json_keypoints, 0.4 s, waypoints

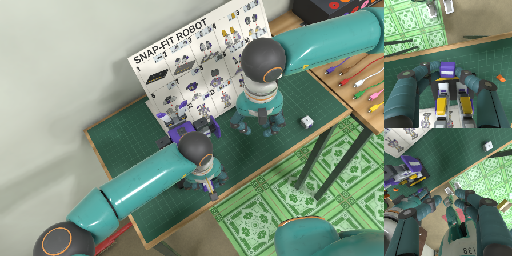R 399 -102 238, -1 0 -100, -48 -88 1, 25, tips 0 -21 145, 12 21 147, -12 20 146. L 412 41 60, 0 -3 -100, 24 97 -2, 25, tips 0 20 146, 12 -22 146, -12 -21 147. Base. Camera 142 137 898, 46 -16 -88, -52 -84 -12
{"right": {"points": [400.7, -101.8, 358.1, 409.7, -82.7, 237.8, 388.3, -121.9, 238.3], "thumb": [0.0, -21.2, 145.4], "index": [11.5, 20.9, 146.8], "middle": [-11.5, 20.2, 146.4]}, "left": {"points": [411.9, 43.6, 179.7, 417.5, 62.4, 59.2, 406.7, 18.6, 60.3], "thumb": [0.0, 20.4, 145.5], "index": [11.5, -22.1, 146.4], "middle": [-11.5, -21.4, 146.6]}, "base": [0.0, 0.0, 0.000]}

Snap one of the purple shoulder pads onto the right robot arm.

{"right": {"points": [400.7, -101.9, 357.9, 409.7, -82.7, 237.7, 388.2, -122.1, 238.2], "thumb": [0.0, -21.0, 145.2], "index": [11.5, 21.1, 146.8], "middle": [-11.5, 19.8, 146.4]}, "left": {"points": [412.3, 42.9, 277.8, 421.8, 52.4, 157.5, 402.7, 28.6, 158.0], "thumb": [0.0, 10.2, 142.2], "index": [11.5, -15.8, 145.0], "middle": [-11.5, -12.8, 144.2]}}
